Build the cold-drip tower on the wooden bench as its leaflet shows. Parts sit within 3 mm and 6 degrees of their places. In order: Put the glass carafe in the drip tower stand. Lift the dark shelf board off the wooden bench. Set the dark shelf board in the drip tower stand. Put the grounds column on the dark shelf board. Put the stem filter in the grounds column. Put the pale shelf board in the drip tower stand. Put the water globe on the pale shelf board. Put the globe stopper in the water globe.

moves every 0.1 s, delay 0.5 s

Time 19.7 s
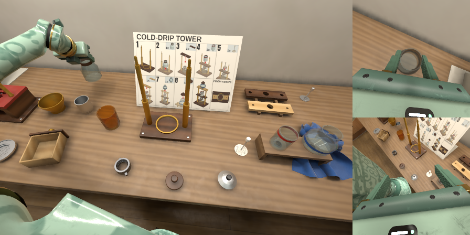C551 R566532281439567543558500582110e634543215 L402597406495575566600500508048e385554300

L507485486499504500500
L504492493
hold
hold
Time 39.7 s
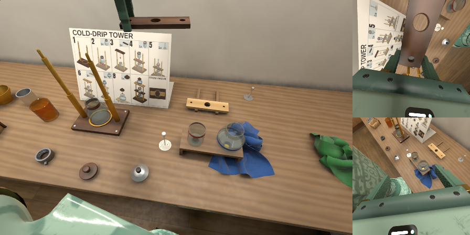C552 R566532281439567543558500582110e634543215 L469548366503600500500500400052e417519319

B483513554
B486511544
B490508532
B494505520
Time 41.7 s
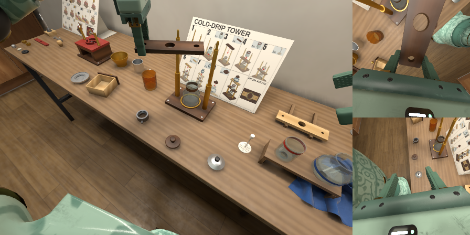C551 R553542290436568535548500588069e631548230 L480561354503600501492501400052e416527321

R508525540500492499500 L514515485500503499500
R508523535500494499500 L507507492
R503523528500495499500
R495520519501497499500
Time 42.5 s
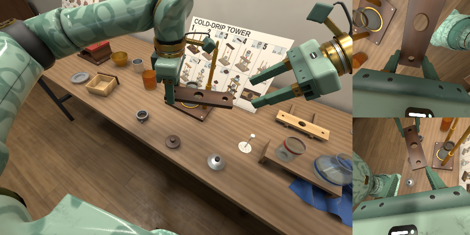C552 R543566319431570516523501597069e617556253 L499582333504600500480500402052e426542325

hold
hold
hold
L499499499
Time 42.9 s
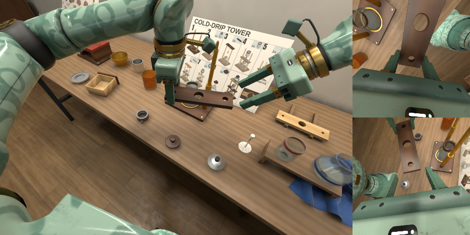C551 R540573324431571514520500598069e614558257 L499582333504600500480500402052e426542325

hold
R499499499
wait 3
R494503501
R488507502501499499500
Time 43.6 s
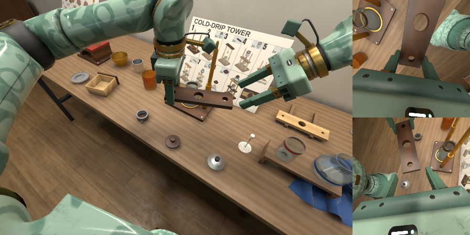C551 R540573324431571514520500598069e614558257 L498582333504600500480500402052e426542325

R485509502
R485509502
R487510501
R489510502
R490509501
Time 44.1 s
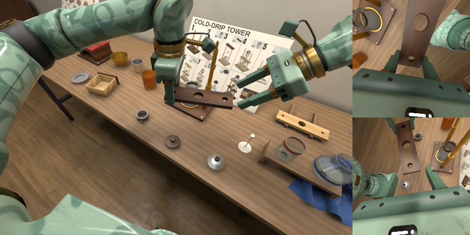C551 R539574325431571514520500598069e613558258 L498582333504600500480500402052e426542325

R491508501
hold
R499501500
hold
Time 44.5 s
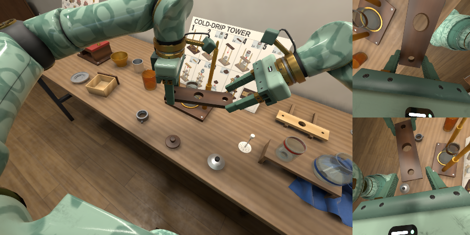C551 R533578325431571514519499598069e610561260 L498582333504600500480500402052e426542325

R500500499500500499460
R500500499500500499460
R500499500500500500460
R500499500500500500490
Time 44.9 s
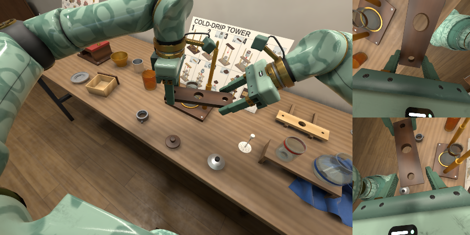C551 R530581326431571514519499598069e608563261 L498582333504600500480500402052e426542325

R500499499500500500490
R500499499500500500490
hold
hold
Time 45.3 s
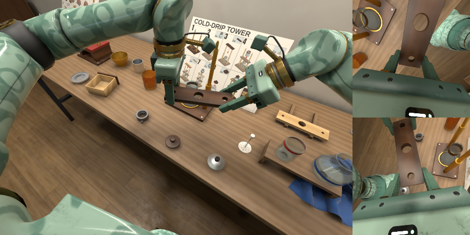C551 R530581326432572514520499598052e608562261 L498582333504600500480501402052e426542325

hold
hold
L499500499500500500518
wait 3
L500494500
L500485500
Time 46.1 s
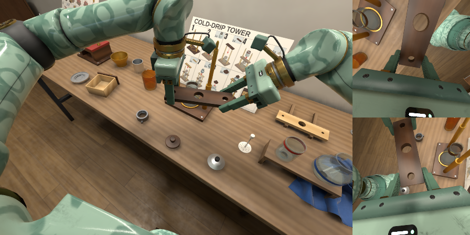C551 R530581326432572514519499598052e608562261 L499582333504600500480500402052e426542325

L497477500
L491473500
L480477502
L467487503
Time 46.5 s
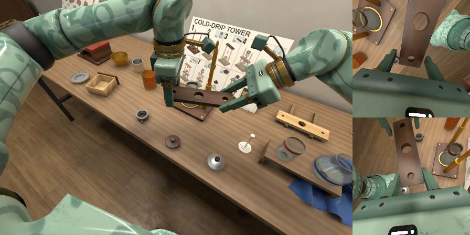C551 R530581326432572514519499598052e608562261 L498582333504600499480500402070e425542325

R499500500 L456495505
L450497505
L450497505
R500499499 L452498505
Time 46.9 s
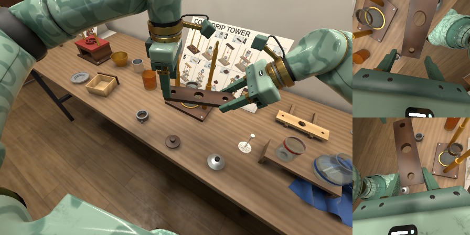C551 R530581326432572514519499598052e608562261 L496572333504600500480501402070e425537325

L460498504
L471499503499500501500
L484499502
L494499501
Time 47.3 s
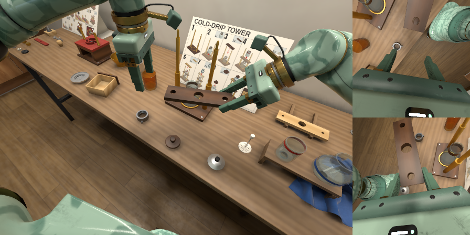C551 R530581326432572514519499598052e608562261 L477570335504600500480501402070e409535319

hold
hold
R493494507501502500500
R485488515501503500500
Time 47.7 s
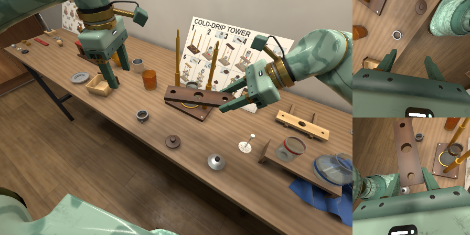C551 R530581326432572514519499598052e608562261 L462569337504600499480500402070e396534311

R475481524500505500500
R469476530500507501500 L499500499
R466474534500508501500
R466473535501508501500
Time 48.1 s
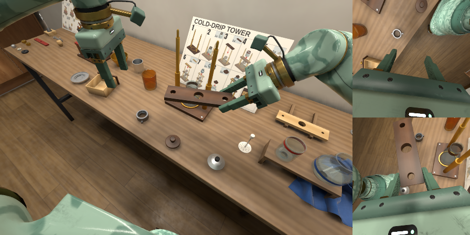C551 R530581326432572514520499598052e608562261 L461569338503600499480500402070e395534311

R467472536501508500500
R471471537501509500500
R483471538501511501500
R499473537501511501500
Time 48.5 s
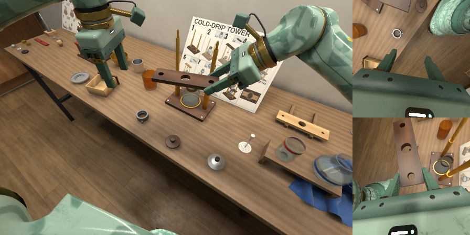C551 R519573337433572519527500596052e600557270 L461569337503600499480500402070e395534311

R522478529501511501500
R540484521501510500500
R549490515501508500500
R545494511501506501500
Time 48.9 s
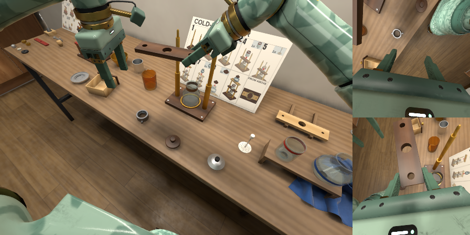C551 R506561353436572527538500592052e583547280 L461569337503600499480500402070e395534311

R531501507500505501500
R517507503500503500500
R507506501
R502502500
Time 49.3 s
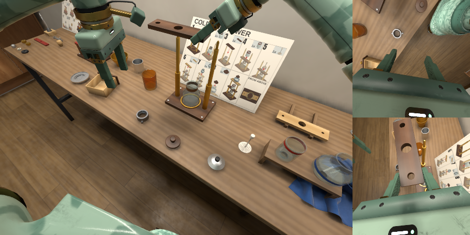C551 R517554364440571536552500586052e578539282 L461569337503600499480500402070e395534311

hold
hold
R499502500
R499505500
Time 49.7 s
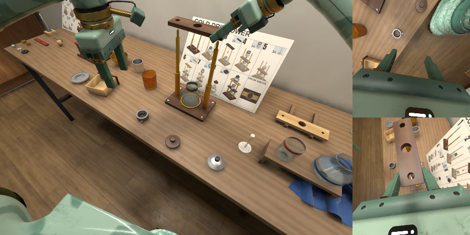C551 R528555367442571540557500582052e584539280 L461569337503600499480500402070e395534311

R499508500
R499509500500500500500
R500510500e498508502
R500510500e498510501
R500510499500500500500
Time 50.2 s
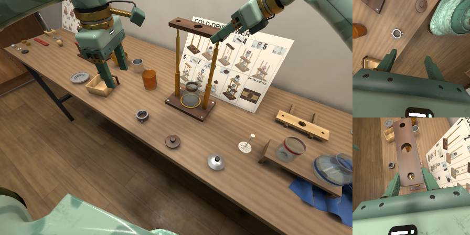C551 R528555367442571540557500582052e584539280 L461569337503600499480500402070e395534311

R500508499
R500505499
hold
hold
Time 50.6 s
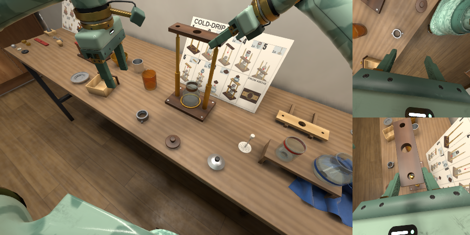C551 R528560368442571540556500583052e584543280 L461569338503600499480500402070e395534311

hold
R501500500
R501503500
R500505500
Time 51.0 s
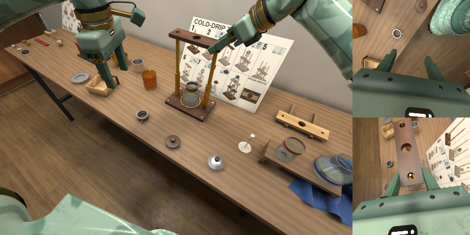C551 R528564368442571540556500583052e584545280 L461570338503600499480500402070e395534311

R500505500
R500503499
hold
R500500499
hold
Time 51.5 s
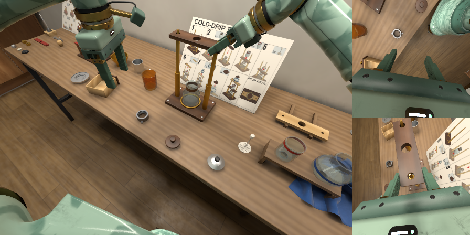C551 R528565368442571540556500583052e584546280 L461570338503600499480500402070e395534311

hold
R500509499
R500520499500500499500
R501527500
R500528500
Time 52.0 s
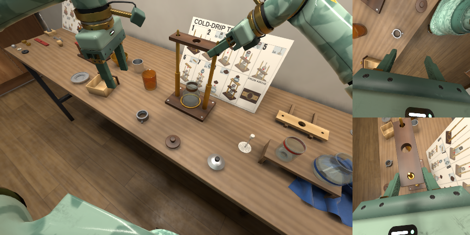C551 R528566368442571540556500583052e584547280 L461570338503600499480500402070e395534311

R500530499
R501530499
R501529499
R500529499
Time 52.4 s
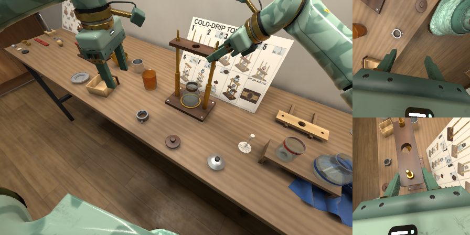C551 R528572368443572540556499583052e584549280 L461570338503600499480500402070e395534311

R500529499
R500527499
R500519499
R500512499
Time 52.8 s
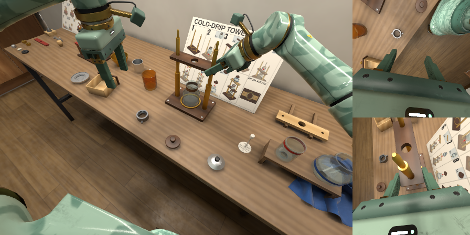C551 R529584368443572539556500583052e584556278 L461570338503600499480500402070e395534311

R501507499
R500506499
hold
R500501499
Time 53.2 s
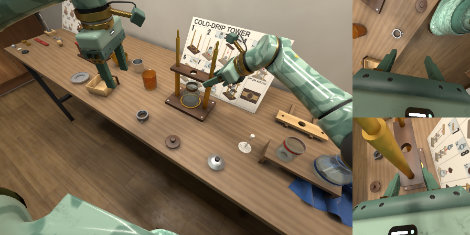C551 R528597368443572539556500583052e583562277 L461570338503600499480500402070e395534311

hold
hold
R500499499
hold
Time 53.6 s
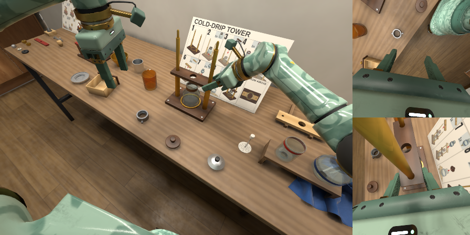C551 R529600368443572540556499583052e583565277 L461570338503600499480500402070e395534311

hold
hold
R500499500500500500517
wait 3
R502497497
R508490493499500500500
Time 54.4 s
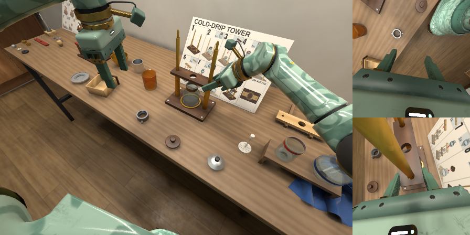C551 R528600368443572540557499582053e583565277 L461570338503600499480500402070e395534311

R513483488
R513477482500500500500
R508474474
R499472464
R493472456500500501500
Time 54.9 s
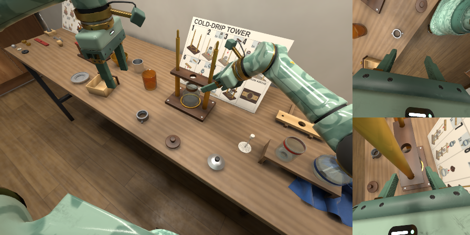C551 R529599367443572540557500583069e583565276 L461570338503600499480500402070e395534311

R492471452
R495471452
R501470454500499501500
R507468455
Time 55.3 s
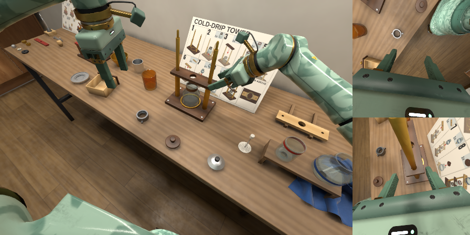C551 R533591360443572540557500582069e594563272 L461570338503600499480500402070e395534311

R513468456500500502500
R518468458e524492475
R522468460
R524468461500499501500
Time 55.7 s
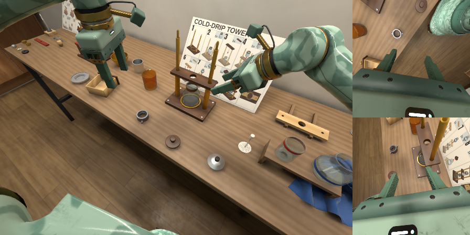C551 R531579341443571541558499582069e606561264 L461570338503600499480500402070e395534311

R525467461
R525468461
R525468462500500501500
R525468462
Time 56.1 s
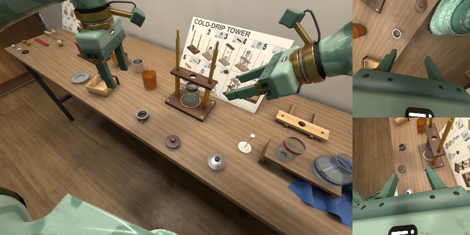C551 R536566323442570542558500581069e617557254 L461570338503600499480500402070e395534311

R526468462500499501500
R525468462
R524470464500500501500
R521473469500500501500
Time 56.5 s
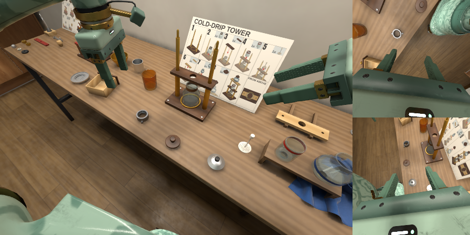C551 R547552307441569542558500582069e626551241 L461569337503600499480500402070e395534311

R515480477
R510487485
hold
R501497498
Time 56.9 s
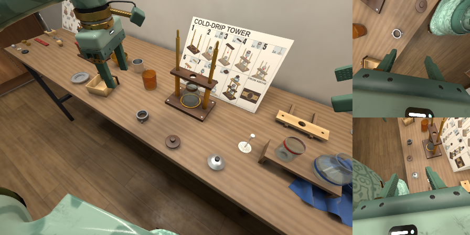C551 R558539291440568543558500581069e632545226 L461569337503600499480500402070e395534311

hold
hold
B498499497
B492495485
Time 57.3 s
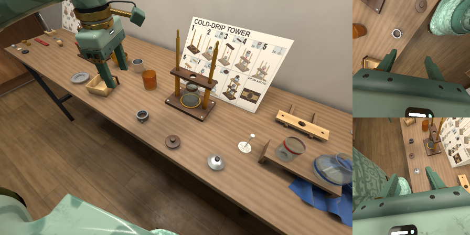C551 R565531281440567543558500581069e634542216 L461569338503600499480500402070e395534311

B483489468
B475485452
B469482442
B468481440
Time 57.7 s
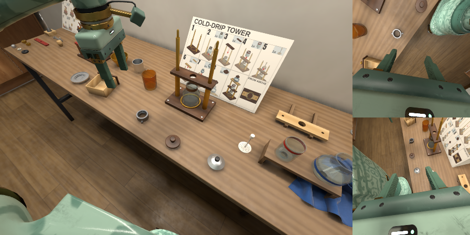C551 R565530280440567543558500581069e634541216 L461569337503600499480500402070e395534311

B471483446
B478487458
B487492476
hold
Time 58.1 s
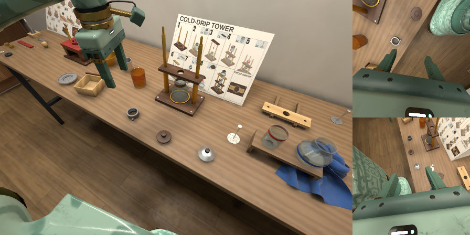C552 R565530280440568542558501581069e634541215 L461570337503600499480500402070e395534310

hold
hold
hold
L502499498500500500515
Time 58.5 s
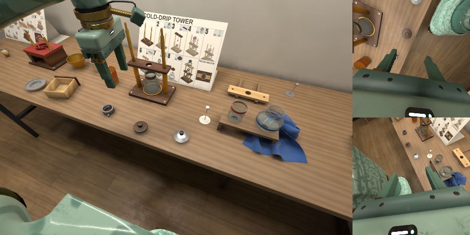C551 R565530280440567543558500581069e633542216 L461569338503600499480500402070e395534312

L510504501500499498500
L520508503500497495500
L533512503500496492500
L542514503500495490500
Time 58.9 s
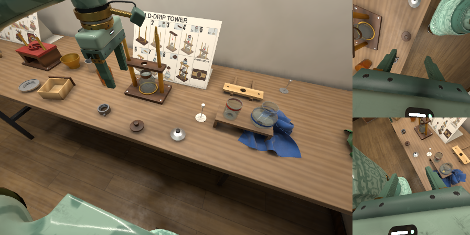C552 R565530280440568542558501581069e634541215 L461570337503600499480500402070e395534310

L547517505500494489500
L549518505500494488500
L550518505501494487500
L550517505501493487500
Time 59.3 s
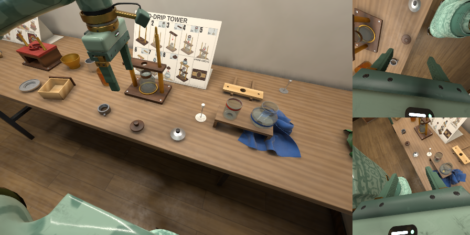C551 R565530280440567543558501581069e634541216 L466571338507600499482500402085e397536312

L551517505500493488500
L550517506500494488500
L550516506501494487500
L550516505501493487500
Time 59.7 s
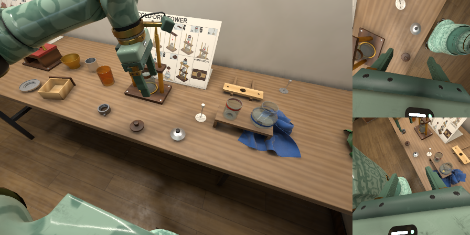C551 R565530280440567543558500581069e634541216 L485578340521598500490502401085e406543318

L550517505501493487500
L550517506501494487500
L550517506501494488500
L548516506501494488500e532528494
